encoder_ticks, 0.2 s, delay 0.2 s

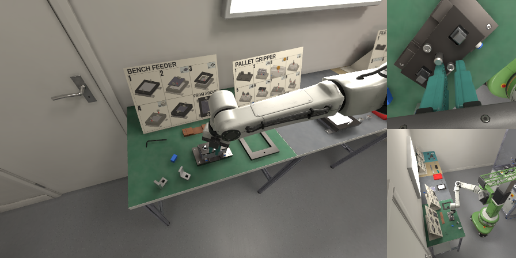R joints 54 88 -116 122 74 -70 -66, 764 -22 72, -1 0 -100, -68 -74 0, 14. Torso joints 513. Base. Head -22 50. Camera 513 167 569, 59 -23 -77, -37 -93 0
2662,3045,727,3438,2884,1255,1302,14,513,0,0,2048,1802,2622

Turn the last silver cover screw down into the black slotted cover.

2644,3111,674,3443,2907,1336,679,14,513,0,0,2048,1801,2621
